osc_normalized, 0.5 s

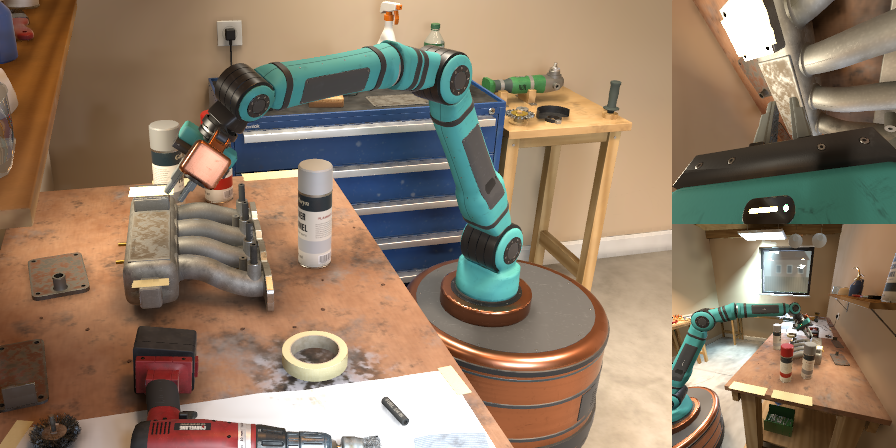R 891 468 1039, 59 5 -81, -81 8 -59, 17. Base. Camera 830 1808 1614, -16 -89 -44, -99 17 2

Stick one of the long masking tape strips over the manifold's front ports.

[0.252, -0.469, 0.104, 0.627, 0.433, -0.287, 0.60, 0.000, 0.000, 0.000]
